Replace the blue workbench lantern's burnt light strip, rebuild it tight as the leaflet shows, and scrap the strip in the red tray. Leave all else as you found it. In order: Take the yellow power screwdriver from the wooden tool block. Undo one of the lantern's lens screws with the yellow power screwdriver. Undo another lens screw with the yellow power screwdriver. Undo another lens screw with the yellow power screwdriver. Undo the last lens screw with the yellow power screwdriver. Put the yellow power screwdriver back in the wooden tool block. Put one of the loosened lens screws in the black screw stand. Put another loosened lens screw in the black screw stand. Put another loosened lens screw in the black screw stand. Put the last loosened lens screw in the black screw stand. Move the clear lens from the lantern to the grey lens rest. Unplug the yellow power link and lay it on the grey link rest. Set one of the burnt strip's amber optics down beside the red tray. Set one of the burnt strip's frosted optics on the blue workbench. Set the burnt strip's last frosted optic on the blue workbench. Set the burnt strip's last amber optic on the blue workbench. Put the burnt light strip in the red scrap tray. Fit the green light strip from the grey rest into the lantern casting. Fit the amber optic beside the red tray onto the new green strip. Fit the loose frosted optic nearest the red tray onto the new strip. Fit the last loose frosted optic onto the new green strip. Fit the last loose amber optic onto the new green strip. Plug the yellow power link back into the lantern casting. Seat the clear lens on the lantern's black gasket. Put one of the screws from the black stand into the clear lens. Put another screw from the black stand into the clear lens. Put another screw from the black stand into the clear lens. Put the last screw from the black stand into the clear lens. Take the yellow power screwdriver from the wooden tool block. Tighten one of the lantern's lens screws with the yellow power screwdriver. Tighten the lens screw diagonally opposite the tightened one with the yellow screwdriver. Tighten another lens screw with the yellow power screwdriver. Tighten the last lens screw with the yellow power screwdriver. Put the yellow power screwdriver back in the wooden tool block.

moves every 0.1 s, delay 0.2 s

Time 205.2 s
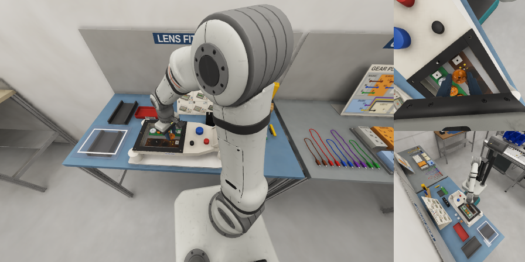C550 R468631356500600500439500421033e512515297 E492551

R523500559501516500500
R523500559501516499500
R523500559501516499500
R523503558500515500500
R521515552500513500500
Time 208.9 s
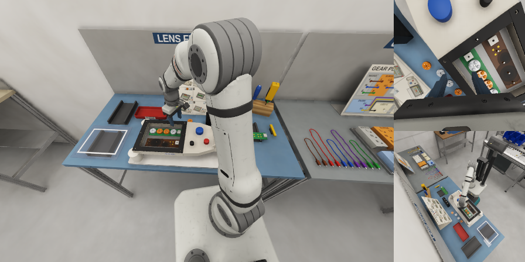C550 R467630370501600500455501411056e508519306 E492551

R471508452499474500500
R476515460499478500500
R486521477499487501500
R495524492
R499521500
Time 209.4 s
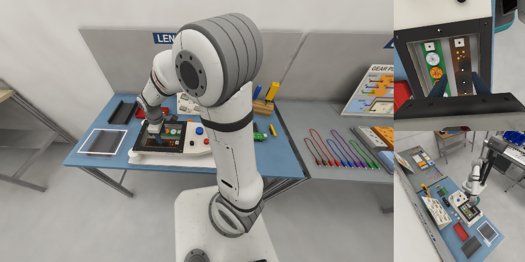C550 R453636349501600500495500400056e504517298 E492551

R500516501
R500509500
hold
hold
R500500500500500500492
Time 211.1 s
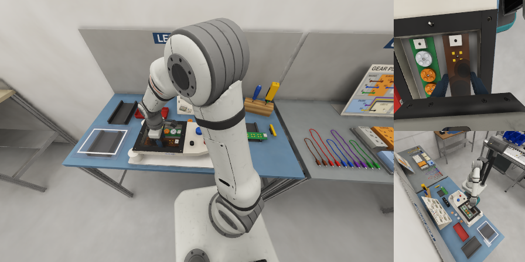C550 R453639349500600500495500400049e502518299 E492551

R489475525
R479486545
R474496557
R473499559
R473500558
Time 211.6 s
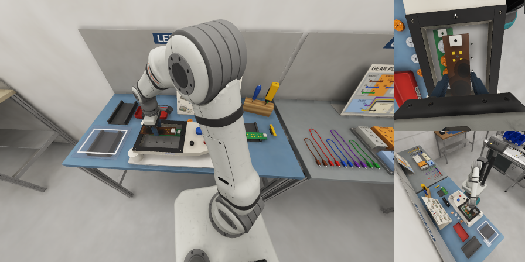C550 R446630365501600499495499400049e499521306 E492551

R473501559
R473502560
R473502559
R473508558
R474515556
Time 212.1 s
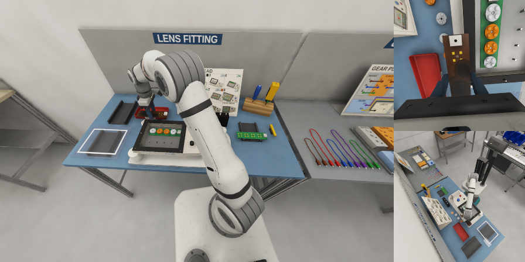C550 R432630396501600499495499400049e486540327 E492551

R477525551
R480532545
R486534530
R491531516
R496518505
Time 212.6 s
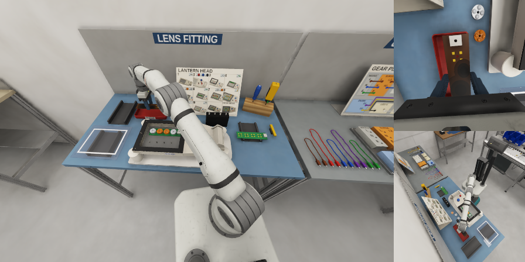C550 R421644420501600499495499400049e476573345 E492551

hold
R500500500
hold
R500501500
R500507500
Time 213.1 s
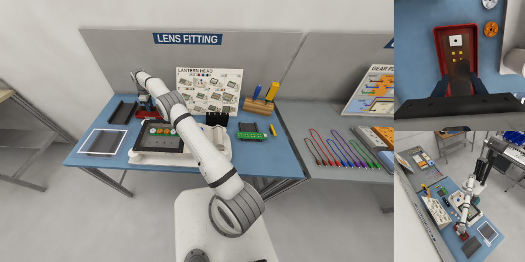C550 R420648422500600500495500400049e474578347 E492551

R500514500
R500520500
R500521500
R500518500
R500513500
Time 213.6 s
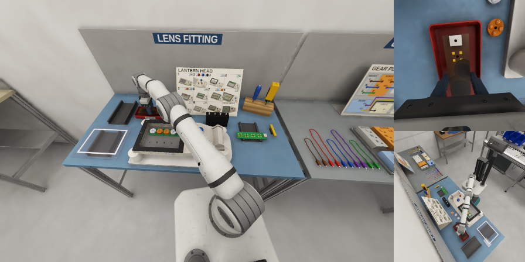C550 R420656422500600500495500400049e474581348 E492551

R500506500
hold
hold
hold
R501500499500500500514
R501500499500500500505
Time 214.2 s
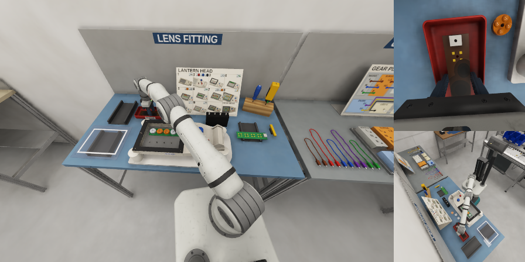C550 R420660422500600500495500400049e474582348 E492551

R500499500
hold
hold
hold
hold
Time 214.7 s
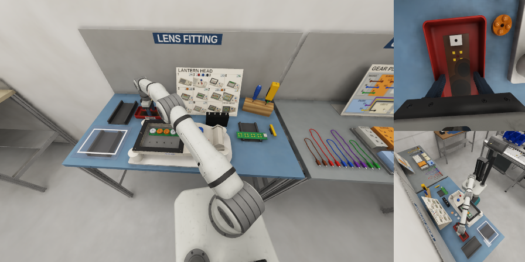C550 R420660422500600500495500400063e474582348 E492551

hold
R500499500
R500491500
R500481500
R501470499
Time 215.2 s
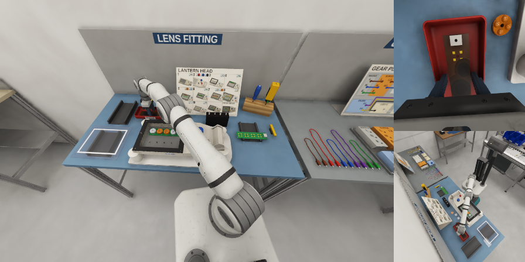C550 R420659422500600500495500400054e474581348 E492551

R505466498
R520470494
R539479488
R552484484
R558486482
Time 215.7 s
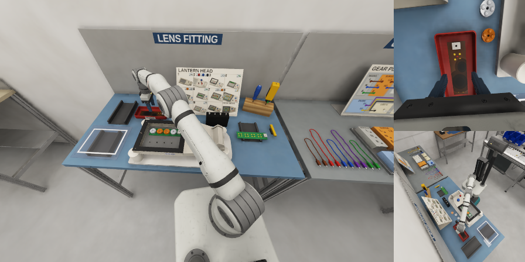C550 R428644419500600500495500400054e480565344 E492551

R560488481
R562488481
R561488481
R561488481500500499500
R561489481
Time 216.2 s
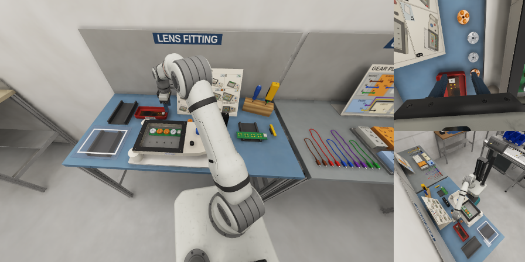C550 R459637410499600500495500400054e498539334 E492551

R561488481
R561488482
R561488482
R561488482
R561488481
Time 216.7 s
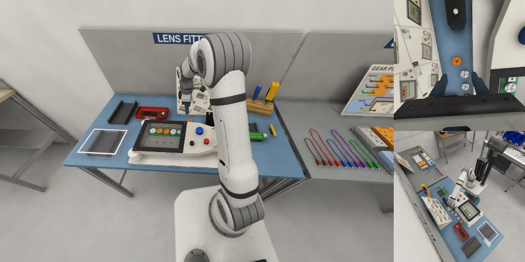C550 R492631400500600500495500400054e515525322 E492551

R561488481
R562488482
R562489483
R562489482
R561493482
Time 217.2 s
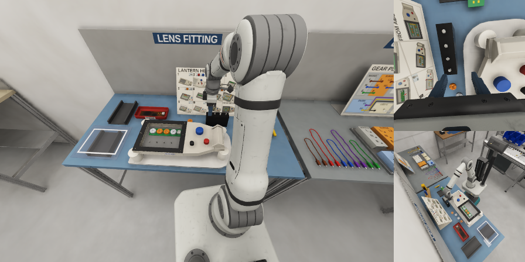C550 R524625390499600500495500400054e529518310 E492551

R562499482500500499500
R561508483
R560516483
R557525484
R555532485
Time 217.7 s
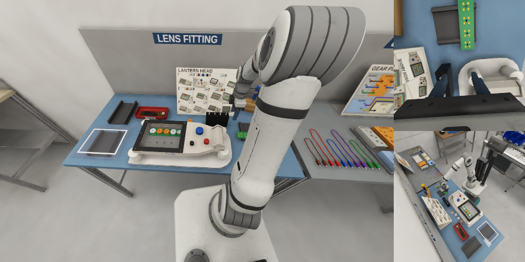C550 R556627380499600500495500400054e539516304 E492551

R551537486
R548539487
R537538490
R521534495
R508523499
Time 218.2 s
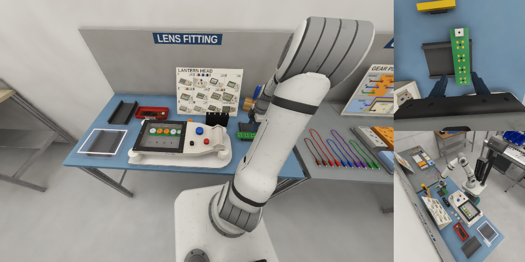C550 R580645372499600500495500400054e551521312 E492551

hold
R501501501500500499500
hold
R500500501500500500505
R499505499500500500500
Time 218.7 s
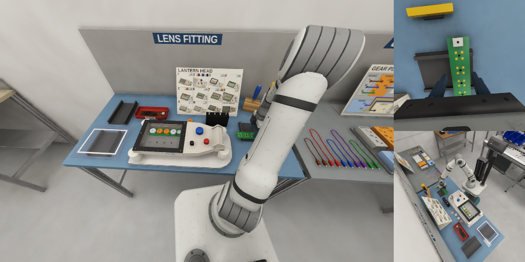C550 R583651372500600500495500400054e554523316 E492551

R498511497
R498514497
R499513498
R499509499
hold
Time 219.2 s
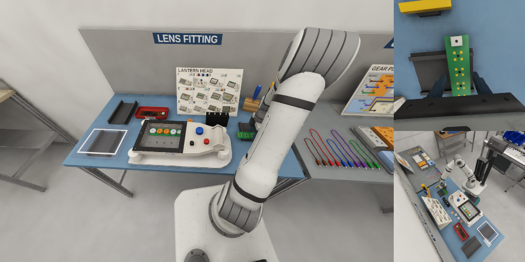C550 R582656371500600500495500400059e555525318 E492551

hold
R500500500500500500492
hold
hold
R500499500500500500492
hold
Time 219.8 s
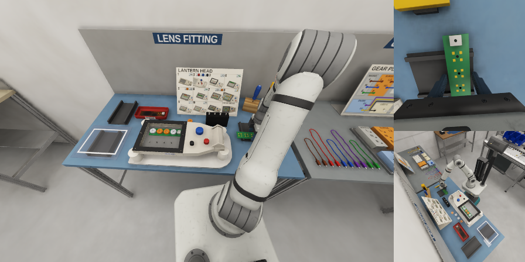C550 R582657371500600500495500400051e555525319 E492551

hold
R500500500500500500492
R500494500
R500485500
R495473502
R486462505
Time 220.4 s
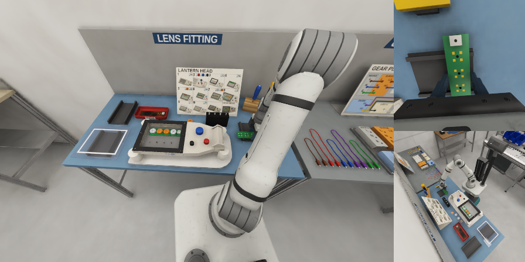C550 R582654371500600500495500400049e554524317 E492551

R475455511
R466454515
R460456516
R455459514
R450465508
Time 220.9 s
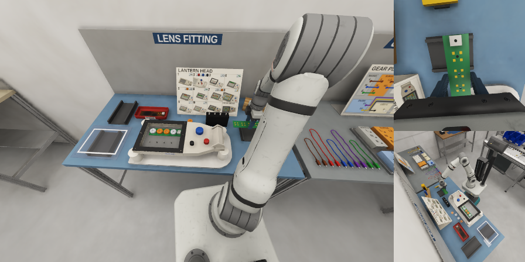C550 R568632377501600500495500400049e543517307 E492551

R445472501
R442481493
R441489487
R440495483
R440497481
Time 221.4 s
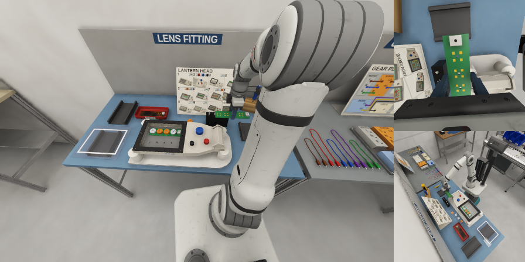C550 R539619377501600500495500400049e533513296 E492551

R439498481
R439499481
R440501482
R440501482
R440503482
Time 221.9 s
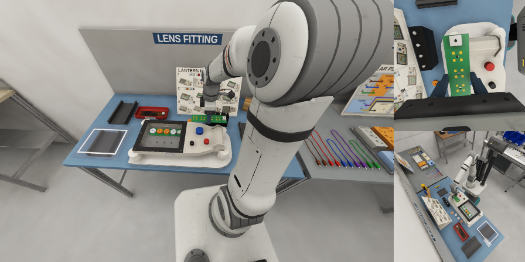C550 R508618367501600500495500400049e526511289 E492551

R440505481
R440509480
R441512480
R442515480
R442517479
